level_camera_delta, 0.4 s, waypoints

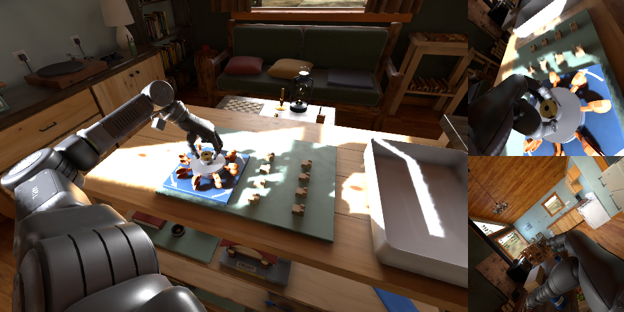R 493 -70 -124, 73 9 68, 68 -23 -70, 96, tips 15 -12 123, 21 106 124, 4 106 125, -13 107 122, -28 104 102. L -108 444 544, 0 100 -1, -100 0 -4, 37, tips 16 -21 124, 24 -72 126, 6 -73 126, -9 -40 63, -21 -40 57. Base. Head 49 38. Camera 531, -3 64 77, 100 4 0

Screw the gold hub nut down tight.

R499500500500500500500 L500500500500516500489t499495500i500505500m500504500r499500503l500500503 B500500500 E500500
